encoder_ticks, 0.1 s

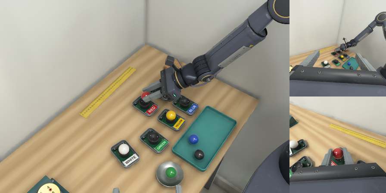R joints -6 47 -10 104 121 27 20, 602 -83 71, 64 51 -57, 62 -78 0, 31. L joints 66 2 9 128 65 89 41, 336 272 282, 61 -79 -7, -78 -62 10, 110. Torso joints 488. Camera 218 447 812, 39 -53 -75, -79 -61 2
1974,2582,1930,3235,3429,2352,2281,31,2798,2066,2153,3501,2784,3064,2513,110,488

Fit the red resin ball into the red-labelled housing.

1975,2593,1927,3231,3436,2359,2273,0,2798,2066,2153,3501,2784,3063,2513,110,488
